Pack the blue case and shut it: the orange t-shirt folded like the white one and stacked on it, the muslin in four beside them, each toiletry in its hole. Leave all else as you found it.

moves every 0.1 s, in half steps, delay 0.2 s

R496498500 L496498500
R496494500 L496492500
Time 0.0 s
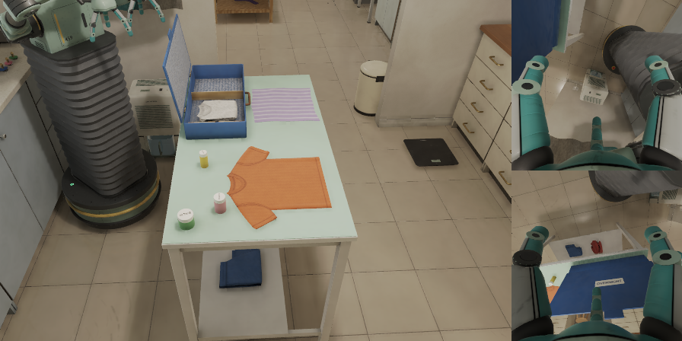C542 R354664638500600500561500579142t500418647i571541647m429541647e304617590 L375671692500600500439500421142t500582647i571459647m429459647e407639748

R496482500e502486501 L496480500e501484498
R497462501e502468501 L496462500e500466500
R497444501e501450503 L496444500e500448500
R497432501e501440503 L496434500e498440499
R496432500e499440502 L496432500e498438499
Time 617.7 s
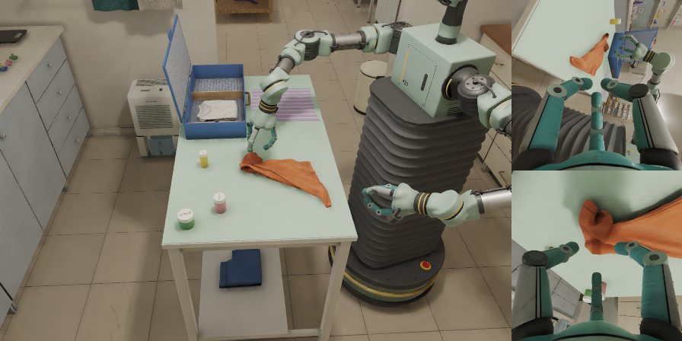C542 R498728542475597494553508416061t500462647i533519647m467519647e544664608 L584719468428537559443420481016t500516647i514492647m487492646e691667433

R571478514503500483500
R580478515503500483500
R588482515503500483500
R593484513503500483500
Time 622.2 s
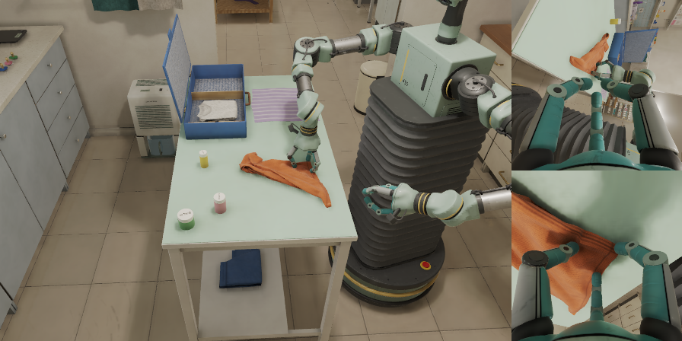C542 R544750539500600500599500514060t500462647i533519647m467519647e545671607 L584719468428537559443420482016t500516647i514492647m487492646e690667433

Rt500505500i496497500m504498500
Rt500505500i496497500m504498500
Rt500505500i496498500m504498500
Rt500505500i496498500m504498500
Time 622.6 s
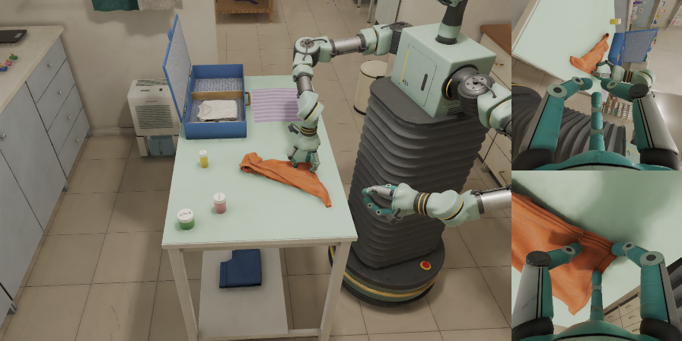C542 R544750539500600500599500514051t500466647i529517646m471517646e545671607 L584719468428537559443420481016t500516647i514492647m487492646e690667433

Rt500505500i496498500m504497500
Rt500505500i496498500m504497500
Rt500505500i496498500m504497500
Rt500505500i496498500m504498500
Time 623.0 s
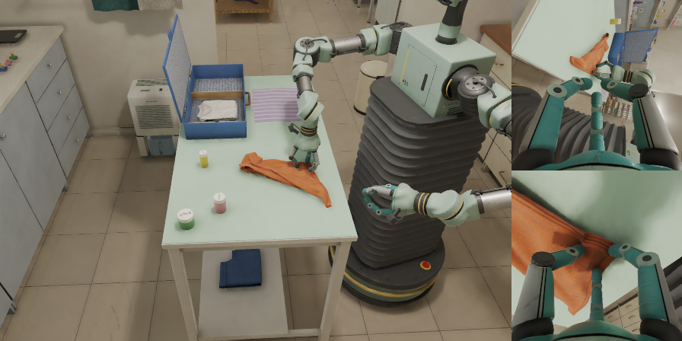C542 R544750539500600500599500514041t500472647i524514647m475514646e545671607 L584719468428537559443420481016t500516647i514492647m487492646e690667433

Rt500506500i496497500m504498500
Rt500506500i496497500m504498500
Rt500506499i496497500m504498500
Rt500506499i496498500m504498500
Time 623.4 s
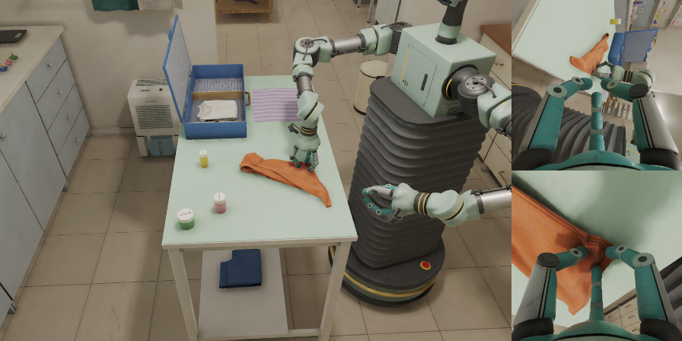C542 R544750539500600500599500514030t500477647i520511647m480511647e545671607 L584719468428537559443420481016t500516647i514492647m487492646e690667433

Rt500506500i495498500m504498500
Rt500505500i495498500m504497500
Rt500505500i495497500m504497500
Rt500506500i495497500m504497500
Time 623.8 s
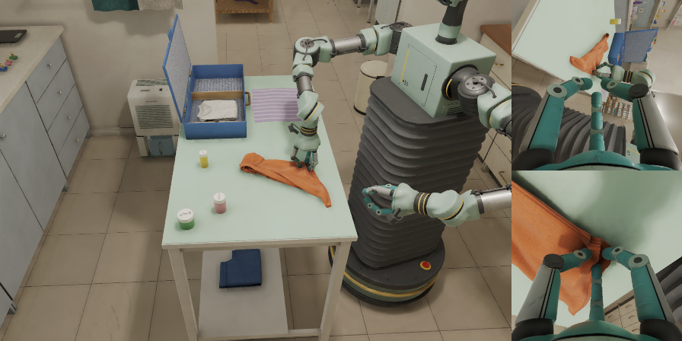C542 R544750539500600500599500514019t500483647i515509647m484509647e545671607 L584719468428537559443420481016t500516647i514492647m487492646e691667433

Rt500506500i495497500m505497500
Rt500506500i495497500m505497500
Rt500507499i495497499m505497499
Rt500506499i494496499m506497499
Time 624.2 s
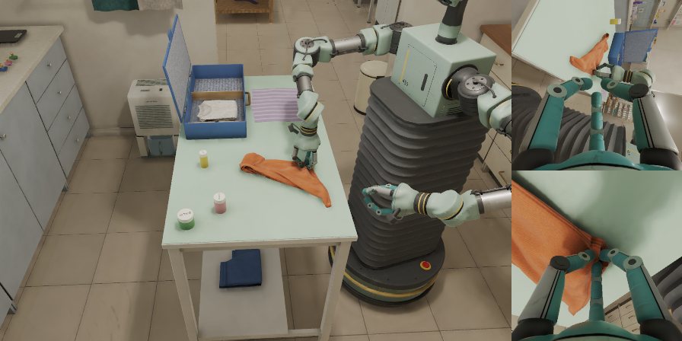C542 R544750539500600500599500514008t500489648i510506647m489506647e545671607 L584719468428537559443420481016t500516647i514492647m487492646e691667433

Rt500502498i493496499m506496499
Ri497498498m507496499
Ri498498498m506497498
Rt500508497i492495495m507496495
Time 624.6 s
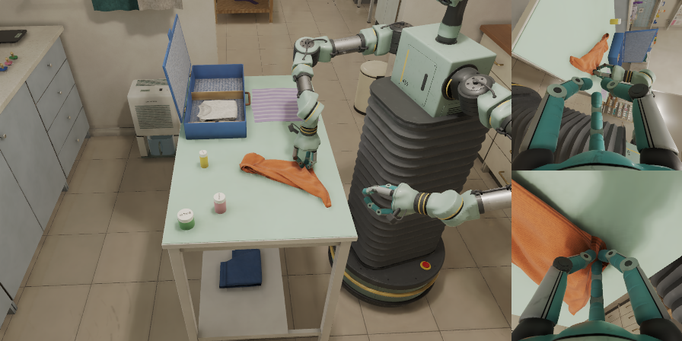C542 R544750539500600500599500514005t500490648i508505649m491505649e545671607 L584719468428537559443420481016t500516647i514492647m487492646e690667433

Rt500511495i487492493m511494492
Rt500512495i486491492m512493492
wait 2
R502490501
R501480498
R502472497
R502468497
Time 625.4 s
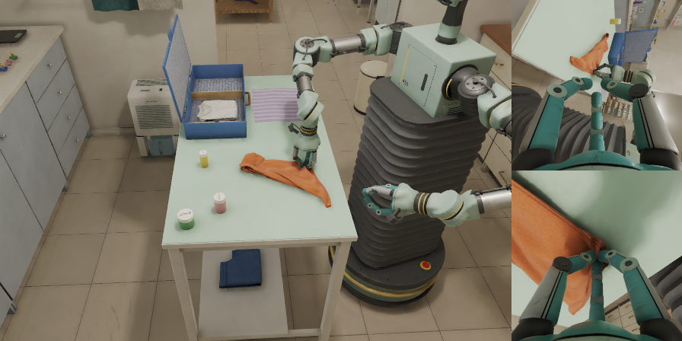C542 R544750539500600500599500514002t500491648i508505648m493505648e545671607 L584719468428537559443420481016t500516647i514492647m487492646e690667433

R503476499
hold
R502494501
hold
